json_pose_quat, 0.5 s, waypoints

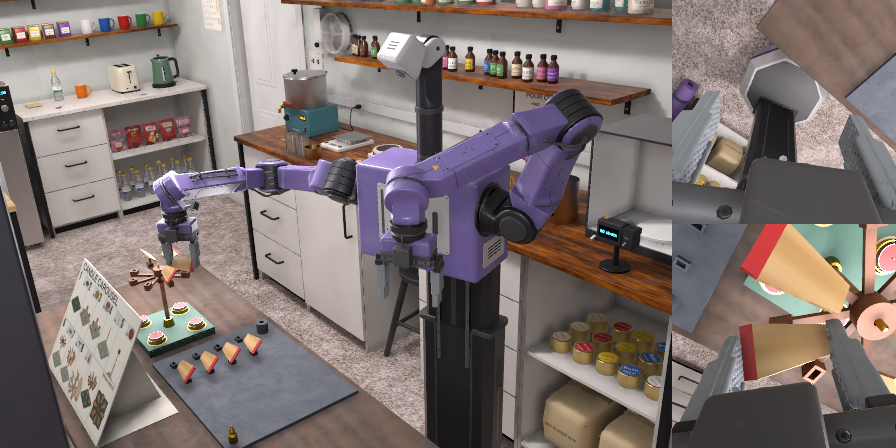R 378 -572 219, 0 0 -100, 48 -88 0, 63. L 424 183 358, 0 0 -100, 25 -97 0, 94. Base. Camera 1396 832 987, -71 -60 -38, -62 78 -7
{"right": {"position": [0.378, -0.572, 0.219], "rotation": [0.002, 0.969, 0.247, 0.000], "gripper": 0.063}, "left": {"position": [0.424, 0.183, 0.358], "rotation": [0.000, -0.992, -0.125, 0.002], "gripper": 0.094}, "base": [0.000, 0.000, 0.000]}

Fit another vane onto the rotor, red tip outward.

{"right": {"position": [0.378, -0.573, 0.224], "rotation": [0.001, 0.969, 0.247, 0.000], "gripper": 0.078}}
